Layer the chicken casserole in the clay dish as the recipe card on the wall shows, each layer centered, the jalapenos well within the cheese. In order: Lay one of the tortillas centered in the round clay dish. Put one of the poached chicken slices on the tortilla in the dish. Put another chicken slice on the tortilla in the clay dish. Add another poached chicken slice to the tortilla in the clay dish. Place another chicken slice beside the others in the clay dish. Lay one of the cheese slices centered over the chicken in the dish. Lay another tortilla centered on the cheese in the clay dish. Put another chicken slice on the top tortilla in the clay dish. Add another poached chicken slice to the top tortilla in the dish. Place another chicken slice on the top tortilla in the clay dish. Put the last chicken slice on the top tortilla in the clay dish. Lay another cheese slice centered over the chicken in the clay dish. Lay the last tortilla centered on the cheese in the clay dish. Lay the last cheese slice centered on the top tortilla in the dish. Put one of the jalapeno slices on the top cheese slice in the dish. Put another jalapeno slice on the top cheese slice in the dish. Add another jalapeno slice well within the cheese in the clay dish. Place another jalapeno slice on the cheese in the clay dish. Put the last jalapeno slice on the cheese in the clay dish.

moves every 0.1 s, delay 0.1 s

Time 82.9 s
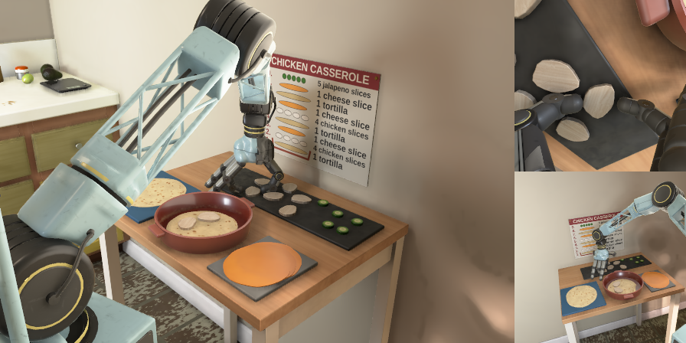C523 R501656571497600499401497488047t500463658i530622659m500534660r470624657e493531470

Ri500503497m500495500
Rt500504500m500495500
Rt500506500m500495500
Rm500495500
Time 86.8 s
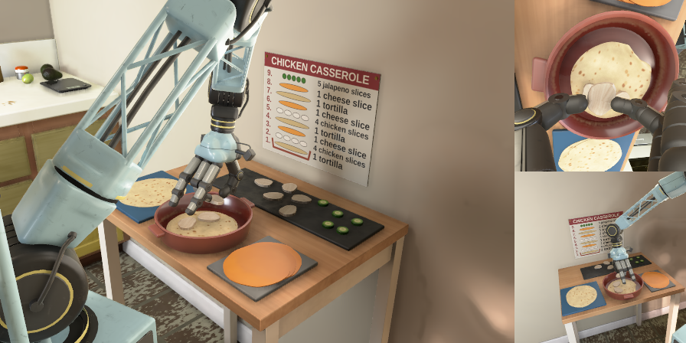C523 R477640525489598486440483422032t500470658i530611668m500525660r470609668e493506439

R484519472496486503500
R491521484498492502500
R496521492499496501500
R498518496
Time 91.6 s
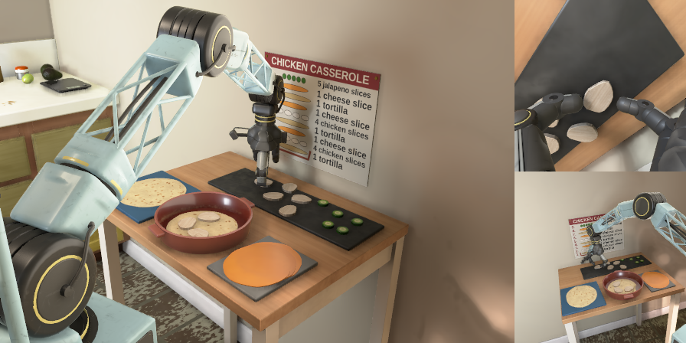C523 R509653587500600502510498600047t500463658i530624657m500534660r470624658e474536486

R500506499500503500500
R500506499
R500504499
R501502500
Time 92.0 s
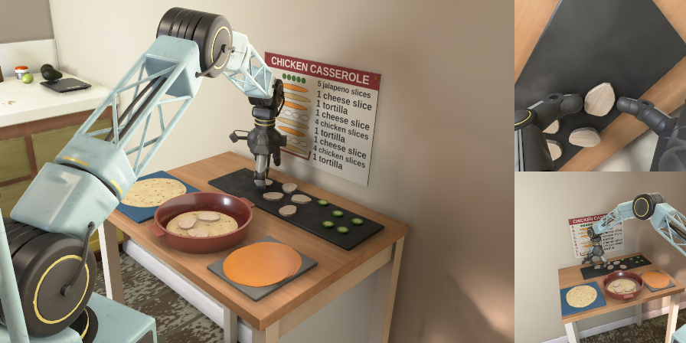C523 R509655587500600502514498599047t500463658i530624657m500534660r470624658e474536487

R501502500
R500503500
R500500500
hold
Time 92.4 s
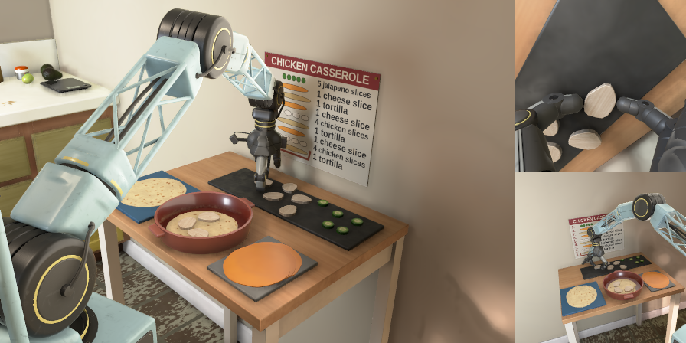C523 R510656587500600502514498599047t500464658i530624657m500534660r470624658e474537487

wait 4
R500499500t500500501
Rt500501501m500498500
Rt500504500m500495500
Rm500495500
Rm500495500
Rt500504500m500495500
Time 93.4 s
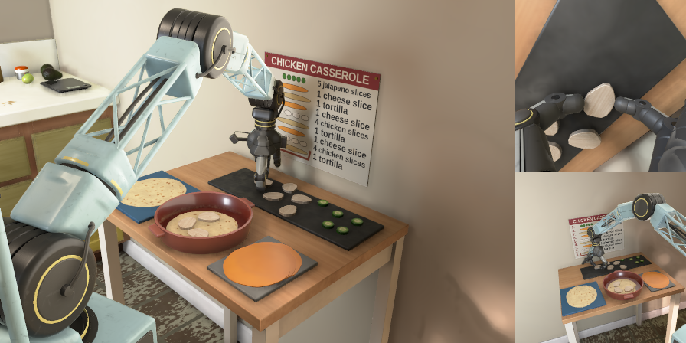C523 R509656587500600502514498599040t500466658i530624657m500529660r470624658e474537487

Rt500506500m500495500
Rm500494500
Rm500494499
Rt500501499i500499501m500496498r500500499
Rt500502498i500494505m500495497r500497502
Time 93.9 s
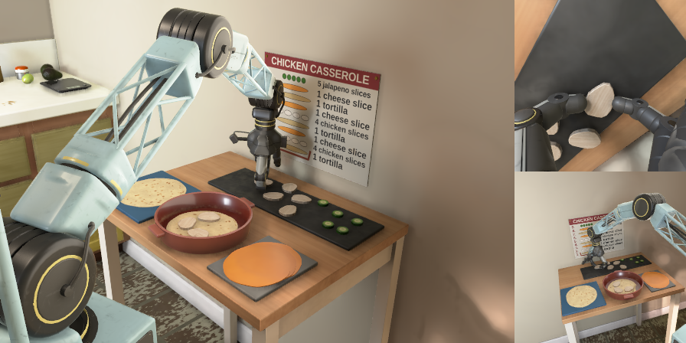C523 R509656587500600502514498599034t500469659i530624657m500527661r470624658e474537487

Ri500493506r500495504
Rt500503499i500492506m500495498r500497503
Ri500492506r500499501
Ri500492506
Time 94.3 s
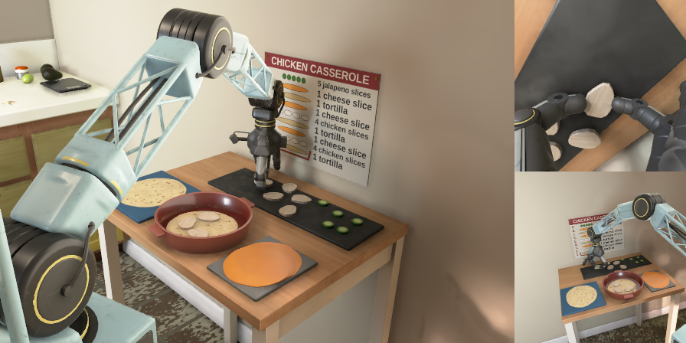C523 R509656587500600502514498599034t500469658i530616664m500526660r470616665e474537487

Ri500492505r500499500
hold
R500500499
Rr500495503
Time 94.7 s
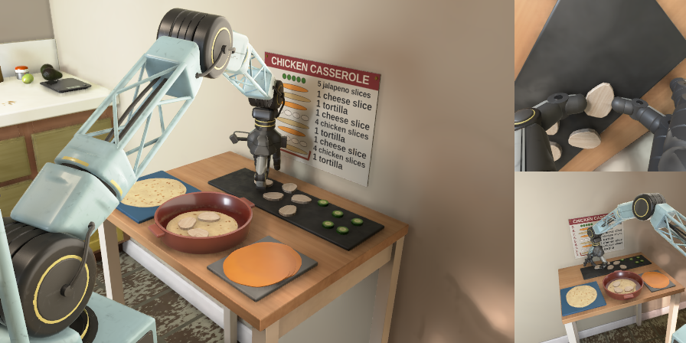C523 R509656587500600502514498599033t500469658i530607669m500526660r470614665e474537487

R500499500i500501500m500496499r500494504
hold
hold
R500499500
Ri500500499
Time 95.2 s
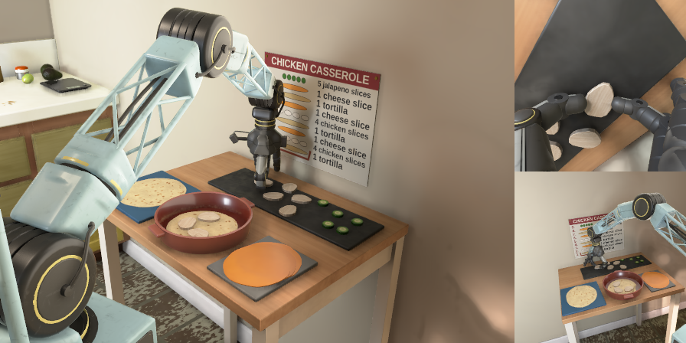C523 R509655587500600502514498599033t500469658i530608669m500526660r470609669e474537487

R500499500
R500499500i500501499
R500497500
R500496500r500501500
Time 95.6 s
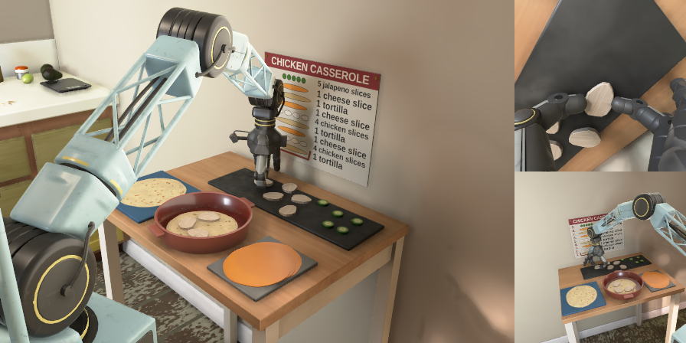C523 R509655587500600502514498599033t500469658i530608669m500526660r470609669e474536486

R500494499
R500489498500501500500
R498482495501504500500m500496499r500501499
R493476484501511499500
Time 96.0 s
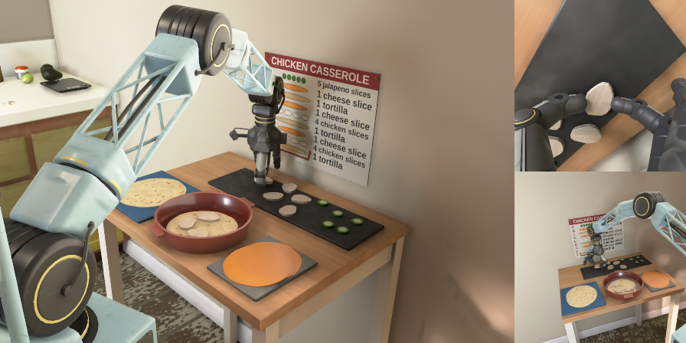C523 R509652587500600502514498599032t500470658i530609668m500525660r470610669e473535486

R488474472502519499500
R484480463503526499500t500503499r500499500
R482489457502530499500
R480496455502532499500
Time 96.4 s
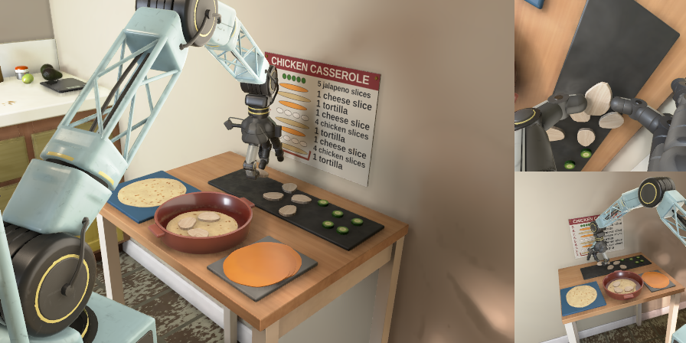C523 R505642576503600506540494591032t500470658i530609668m500525660r470610668e466519476

R480498455502532498500
R481499455501531498500
R481499456501531498500
R481499456501532497500
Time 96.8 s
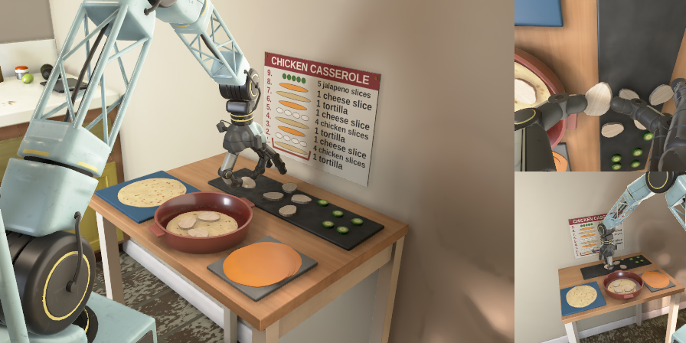C523 R496641556508599507578489562032t500470658i530609668m500525660r470609668e452504466

R481499455500532497500
R480499456499531497500
R481501457499531496500
R482506460499529496500
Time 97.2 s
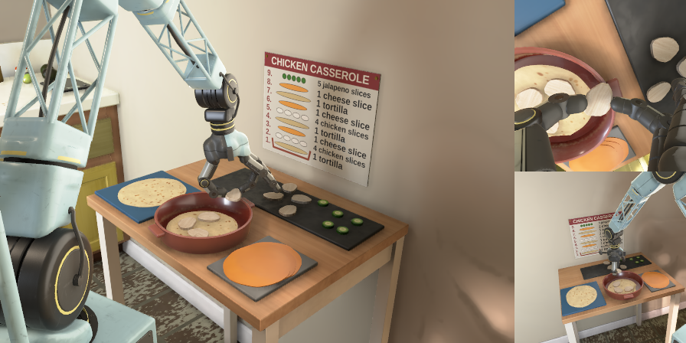C523 R488641536515599504597484518032t500470658i530609668m500525660r470609668e437495457

R484512466498525497500
R490518476498518498500
R494520486499510499500
R497520494499505500500
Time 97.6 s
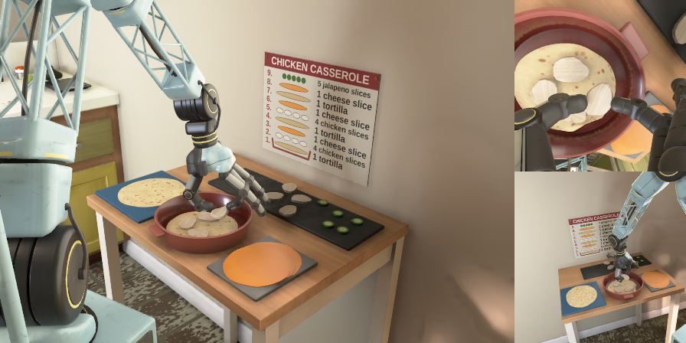C523 R482645521520598497596480481032t500470658i530609668m500525660r470609668e426493456

R499517497499502500500
R500510499t500501499i500504497m500499499r500504498
R500503500t500497500i500510493m500505500r500510493
R500500500t500494500i500512491m500508500r500514489
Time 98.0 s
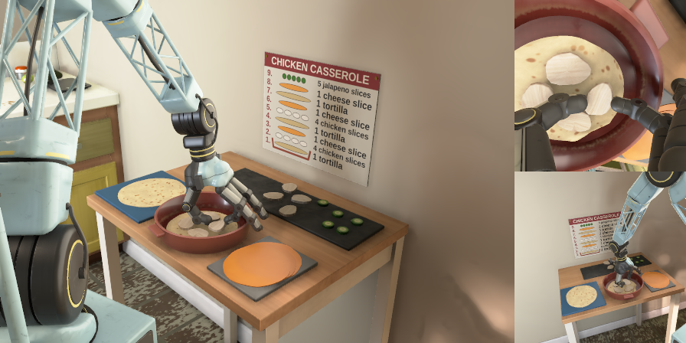C523 R481652519520598495595479476032t500470658i530610668m500525660r470610668e426496460

Ri500510493m500508500r500511491
Ri500507494
hold
hold
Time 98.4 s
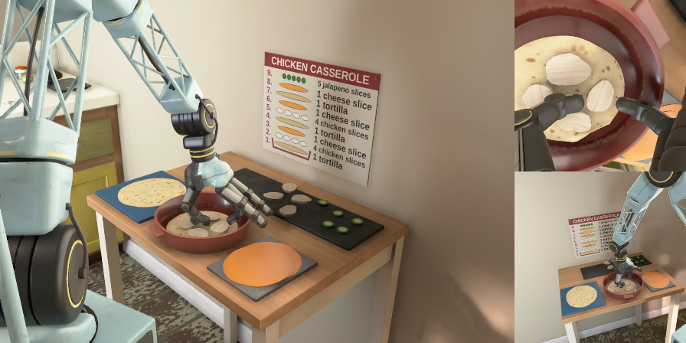C523 R481652519520598495595479476045t500465658i530624658m500533660r470623658e426496460

Ri500505496
Ri500505496
hold
hold
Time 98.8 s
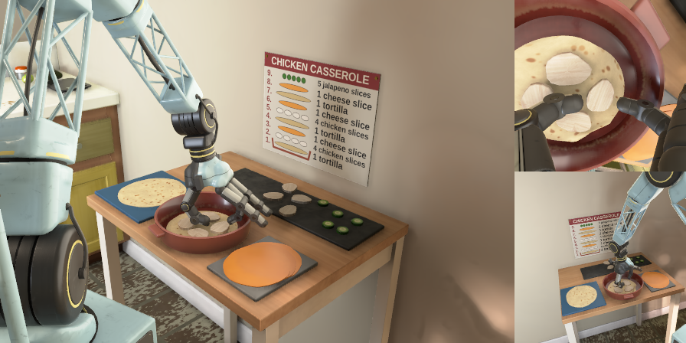C523 R481652519520598495595479476046t500464658i530623659m500534660r470624657e426496460

R500493499t500502500m500496500
R501485497t500506500m500495500
R502477489500497500500t500508500m500495500
R504474479500494501500m500495500
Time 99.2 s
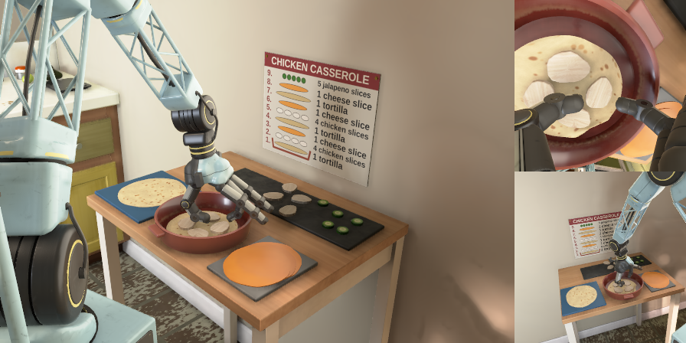C523 R481649519520598495595479476042t500466658i530625657m500531660r470624657e425494458

R506480465500491502500t500500499m500499500
R509490454500488503500t500500499i500498502m500497499r500497503
R510497450500487503500t500499500i500500499m500499500r500501500
R510500450500487503500m500499500
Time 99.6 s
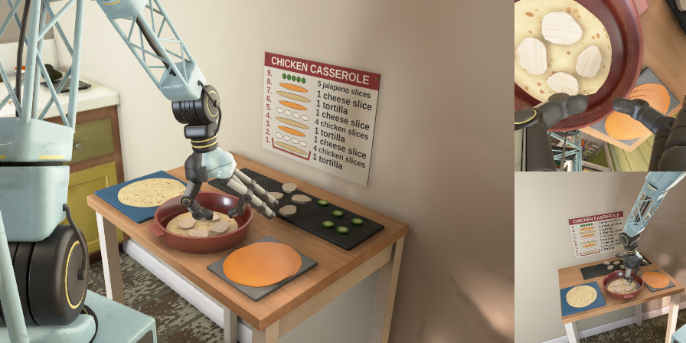C523 R484641505518598498598482489034t500470658i530624657m500527660r470624657e429486442

R509504450500487503500t500501499i500499501m500497499r500499501
R509508452500487503500t500501500i500503497m500499500r500500499
R508513461499490502500m500499500r500501499
R506517472499493502500t500502500i500501499m500498500r500499500
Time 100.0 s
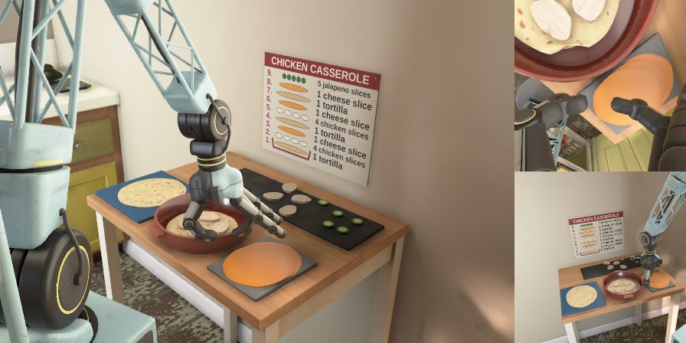C523 R488643483513599502599486510031t500471657i530621660m500525659r470622659e436480428

R504518484499496501500t500500501i500503497m500500501r500503497
R502515492t500502499i500502498m500497499r500502498
R500508498500499500500t500501500i500505496m500501500r500505496
R500503500m500501500
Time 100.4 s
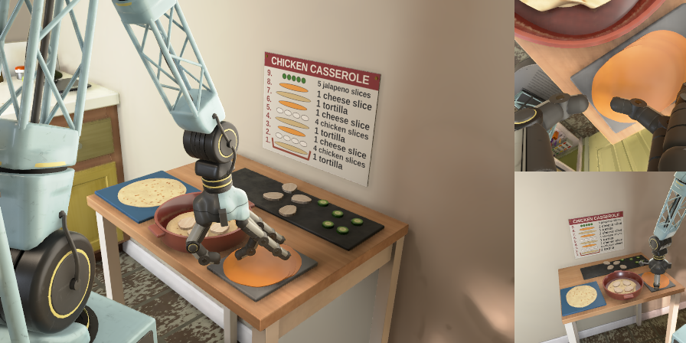C523 R489649475512599502598488517030t500471658i530620661m500524660r470619662e441482430

hold
Rr500504496
Ri500503497
R500501501r500503497
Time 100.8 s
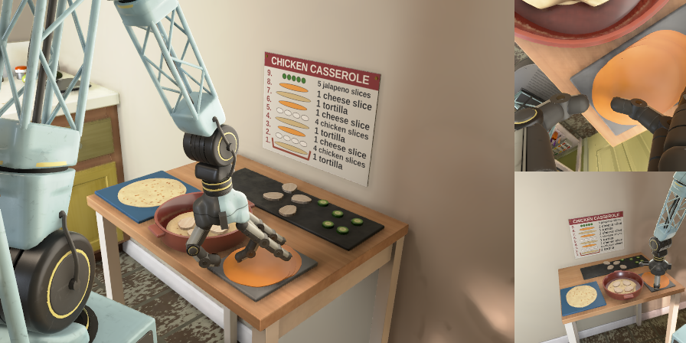C523 R489651475512599502598488518029t500472658i530623659m500525660r470622659e441482430

R500503503r500504496
R501505504i500503497
R501505503
R500505502
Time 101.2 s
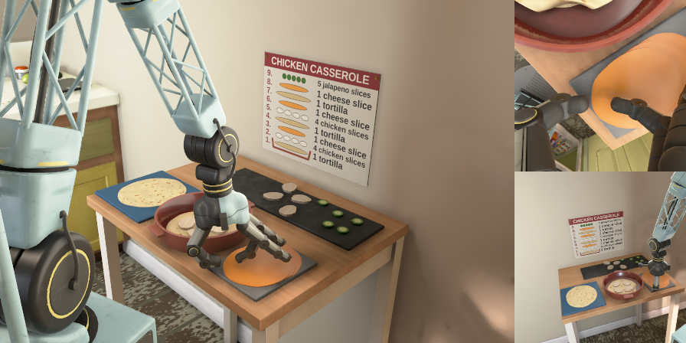C523 R490652476512599502598488517029t500472658i530622659m500525660r470622660e442483432

R500505501
R501505500
R501504500
R500503500
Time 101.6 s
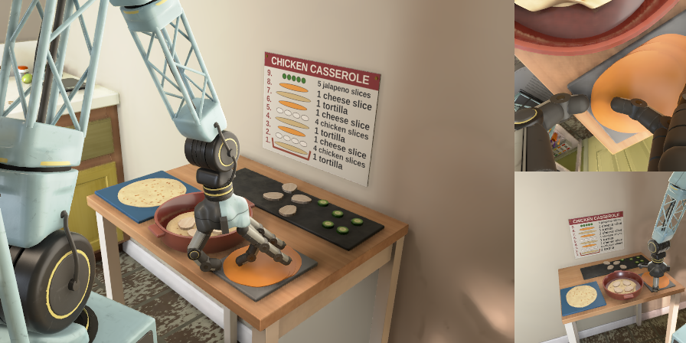C523 R490655476512599502598488518029t500472658i530622659m500525660r470622660e443484435

R499502500
R500500500
Rm500500501
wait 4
R500501500
R500502500
hold
hold
R499502500500500499500m500501501
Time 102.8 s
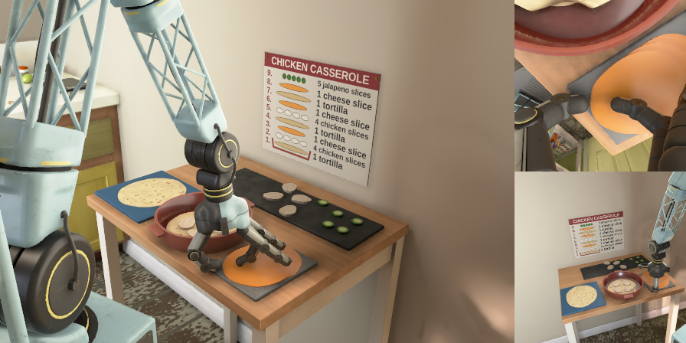C523 R490655476512599502598488517029t500473657i530622659m500525660r470622660e443484435

Rt500502501i500502498m500499501r500503497
Rt500505501m500495501
Rm500495500
Rt500504500i500503497m500499500
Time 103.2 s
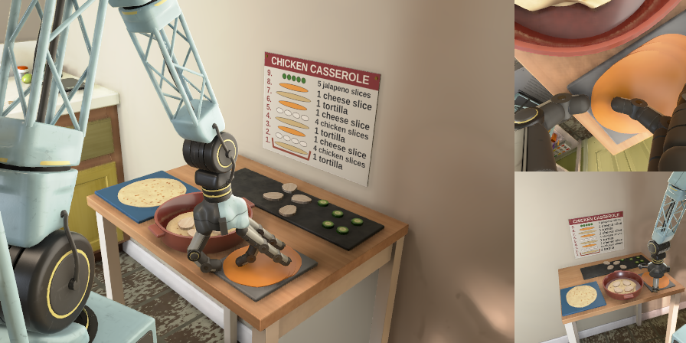C523 R490655476513599503598487517027t500474658i530622660m500525660r470621660e442484435

Rt500503500m500501500
hold
Rt500503500
hold
Rt500503500
hold
Rt500503500
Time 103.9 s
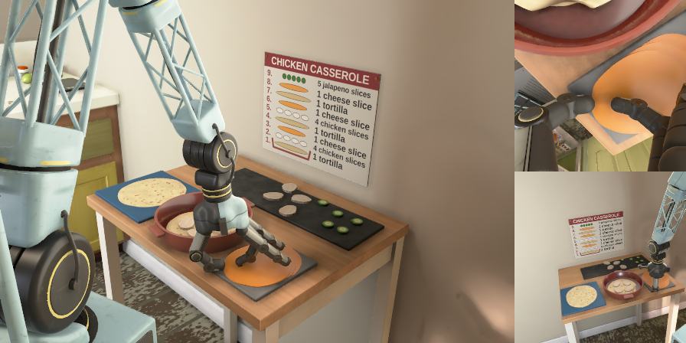C523 R490655476513599503598487517021t500481658i530621661m500525660r470621661e442484436

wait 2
Rt500502500
Rt500502500
Rt500502500
Rt500502500
Rt500502500
Rt500502500
Rt500502500
Rt500502500
Rt500502500
Rt500502500
Rt500502500
Rt500502500
Rt500502500
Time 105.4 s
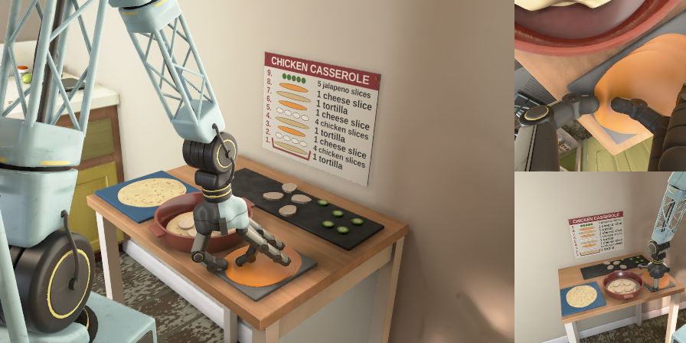C523 R490655476513599503598487517014t500488658i530621661m500525660r470621661e442484436

Rt500502500
Rt500503500
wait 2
Rt500502500
Rt500503500
hold
Rt500503500
Rt500503500
Rt500500499
Ri500503497m500496499r500503497
Rt500502498i500499500m500493498r500499500
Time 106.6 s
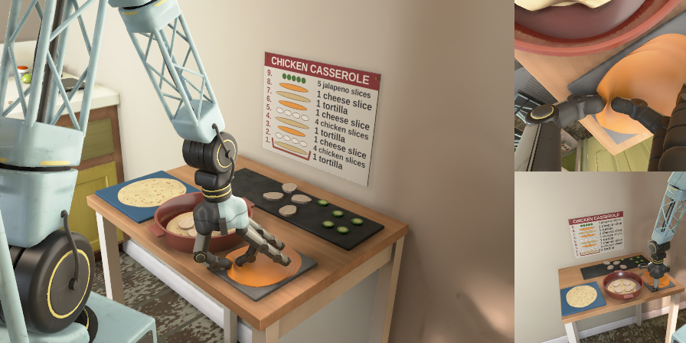C523 R489655476513599503598487517009t500493658i530621661m500525660r470621661e442484436

Rt500503497i500495504m500491497r500495504
Ri500493505r500494505
Rt500503498i500495504r500495504
R500498500i500497502m500496499r500496503
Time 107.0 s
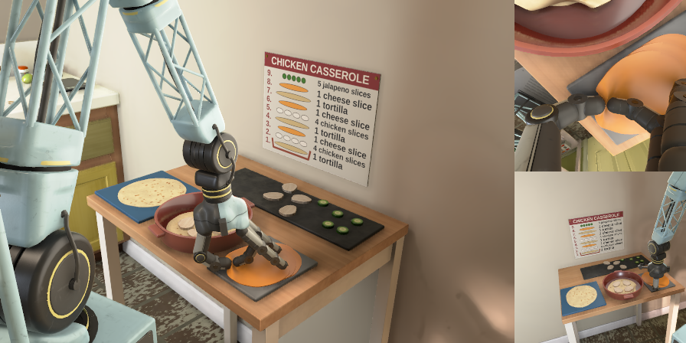C523 R490655476513599502598487517001t500494656i530611668m500519658r470613667e442484436

R500496500500500501500i500499501
R502493500t500503499m500496499r500497502
R505490500i500498501m500495499
R506485501
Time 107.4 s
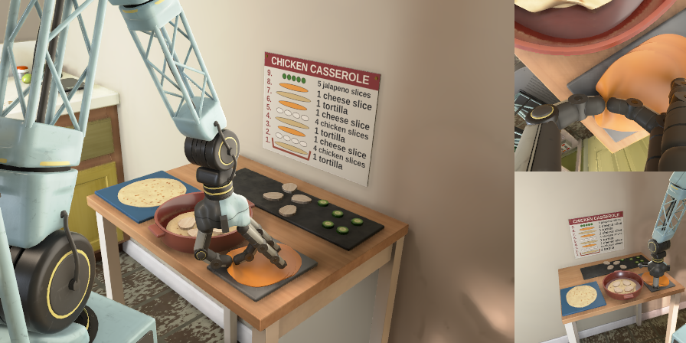C523 R490653476512599502598488517001t500495656i530609670m500519658r470609670e442483434

R507483501t500504499m500495498r500499500
R509482501i500496502m500495498r500499501
R510483501i500495503r500497501
R507490501t500504498i500495503m500494497r500496502
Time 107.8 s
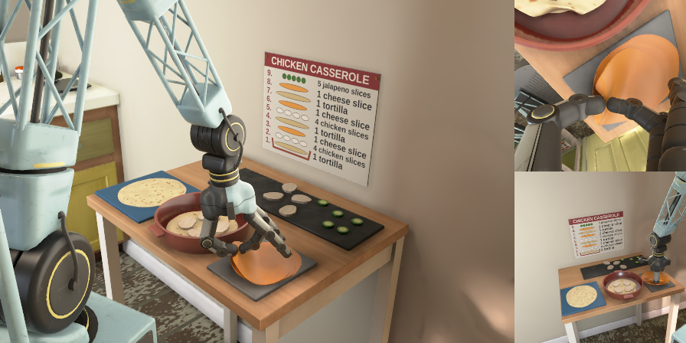C523 R494646477512599503598488517000t500495657i530605672m500519659r470607670e441481428

R503497501i500496502
Rr500495503
Rr500495503
Ri500498501
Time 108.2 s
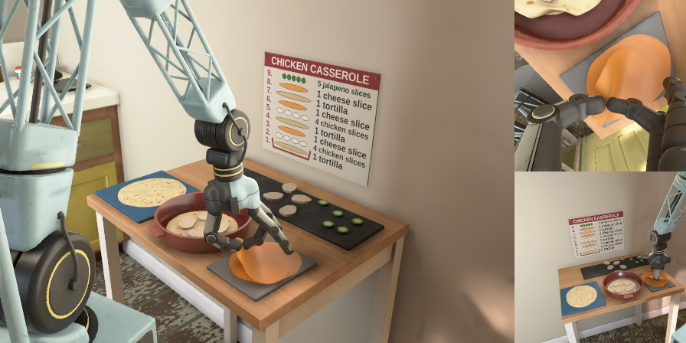C523 R495644477512599502598488517000t500496657i530600674m500519659r470602673e441480426

Ri500497501
hold
R500499500i500498501
R503493501i500497501
R507485502500501500500
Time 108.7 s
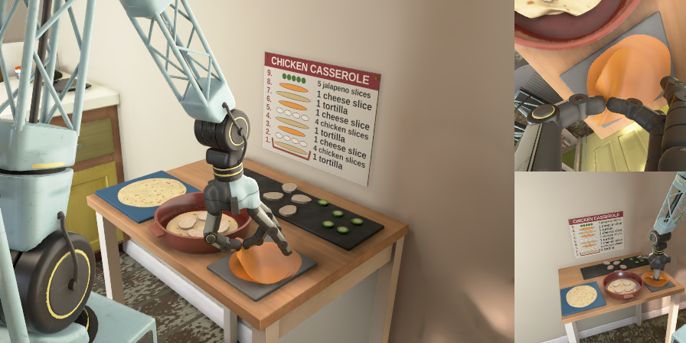C523 R495644477512599502598488517000t500496657i530597676m500519659r470599675e441480426

R512474502500505500500m500494498
R516465504500509500500
R517458506500515500500
R517457509499520499500
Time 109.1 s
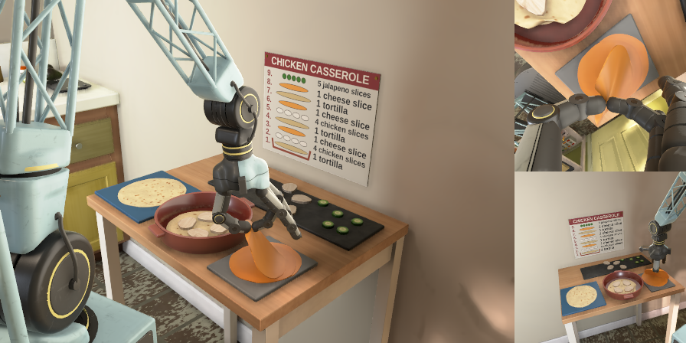C523 R501631478512599502599488507000t500496657i530594676m500519659r470599675e439478420

R514460514499524499500
R510466520499526499500
R502474528499527499500
R495482535499526499500
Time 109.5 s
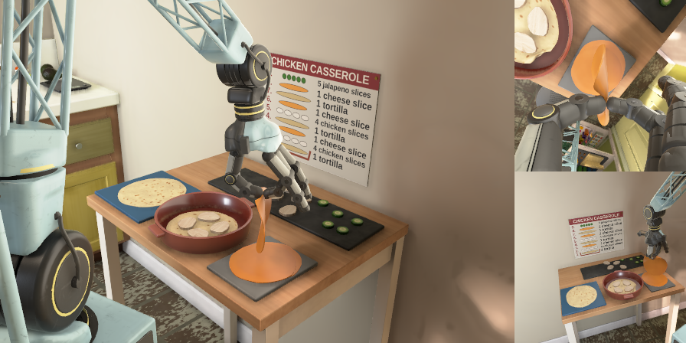C523 R506614485513599496595486471000t500496657i530594676m500519659r470599675e436477416

R489495536499522499500
R485506534499517499500
R480515528500509500500
R476519521501502501500
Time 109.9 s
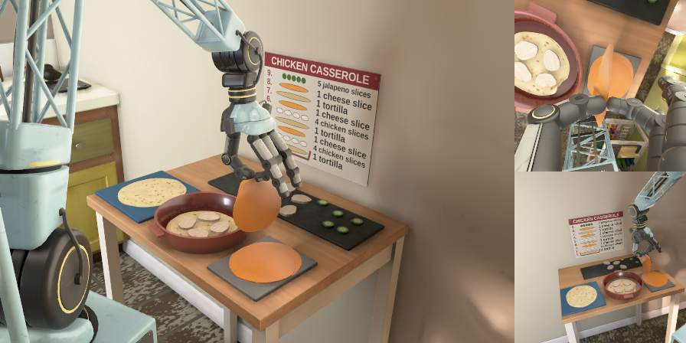C523 R501613500513599491581484444000t500496657i530594676m500519659r470599675e435480427

R474518518
R473517518501500501500
R472518519501500501500
R474519518501500501500
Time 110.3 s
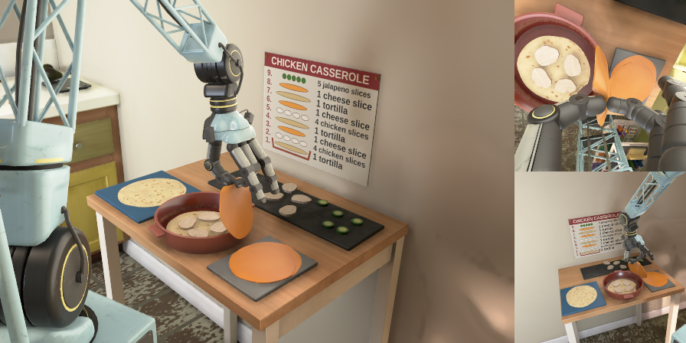C523 R489621509511599492581486443000t500496657i530594676m500519659r470599675e433483435

R474520518501500501500
R475522517501500501500
R476523516501500501500
R477524516501500502500
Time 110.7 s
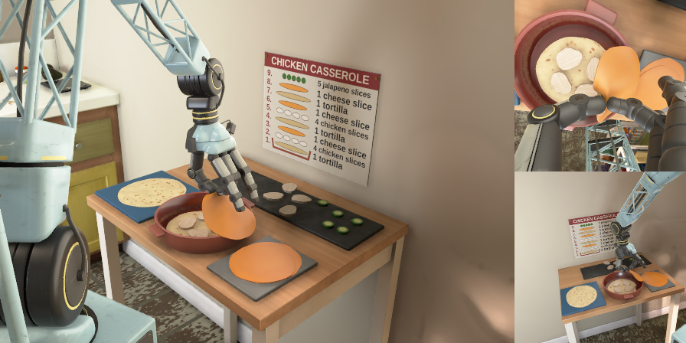C523 R478631516510599492581487443000t500496657i530594676m500519659r470599675e430486443

R479524515502500502500
R481524514
R483521511502500501500
R486519509502499502500
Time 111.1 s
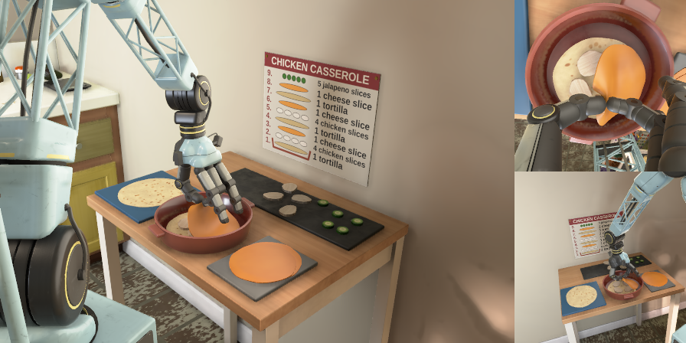C523 R468642523508599494581490443000t500496657i530594676m500519659r470599675e428491452

R490515507
R493512506501500502500
R495507503
hold
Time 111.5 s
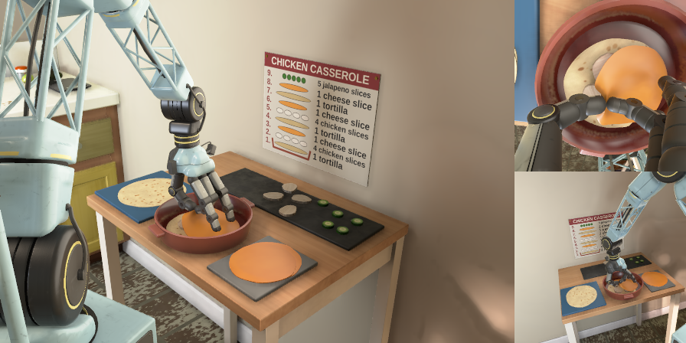C523 R464648526506600495582493443000t500496657i530594676m500519659r470599675e428494457

hold
hold
hold
hold
R496500503
